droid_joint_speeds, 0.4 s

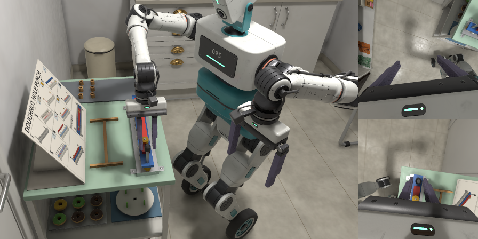R joints 111 1 -110 72 -63 65 1, 517 91 133, 11 23 -97, 90 -45 0, 34. L joints 148 59 -130 80 114 -108 14, 430 449 300, 0 0 -100, 0 -100 0, 128. Torso joints 298. Base. Camera 998 816 972, -50 -59 -64, -79 61 6

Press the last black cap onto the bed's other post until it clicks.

[0.23, 0.17, 0.10, 0.29, 0.08, 0.11, 0.13, 0.73, 0.00, 0.00, 0.00, 0.00, 0.00, 0.00, 0.00, 0.00, -0.001, 0.000, 0.000, 0.000]
